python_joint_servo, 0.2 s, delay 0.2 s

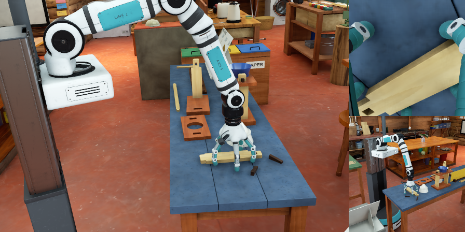R joints 12 69 89 -1 23 -82, 585 -111 15, 0 0 -100, 33 94 -1, 133, tips 0 -74 147, 71 -23 147, 44 60 146, -44 60 146, -70 -23 147. Torso joints 887. Base. Camera -11 -1106 713, 32 86 -40, 92 -37 -7
arm.servo_j([0.208, 1.200, 1.546, -0.012, 0.395, -1.429])
arm.gripper.move(0.133)
arm.move_thumb(0.000, -0.074, 0.147)
arm.move_index(0.071, -0.023, 0.147)
arm.move_middle(0.044, 0.060, 0.146)
arm.move_ring(-0.044, 0.060, 0.146)
arm.move_little(-0.070, -0.023, 0.147)
torso.move(0.887)
base.move(0.000, 0.000, 0.000)

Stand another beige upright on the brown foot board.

arm.servo_j([0.208, 1.199, 1.547, -0.012, 0.394, -1.429])
arm.gripper.move(0.111)
arm.move_thumb(0.000, -0.063, 0.147)
arm.move_index(0.060, -0.019, 0.147)
arm.move_middle(0.036, 0.050, 0.146)
arm.move_ring(-0.036, 0.050, 0.146)
arm.move_little(-0.060, -0.020, 0.147)
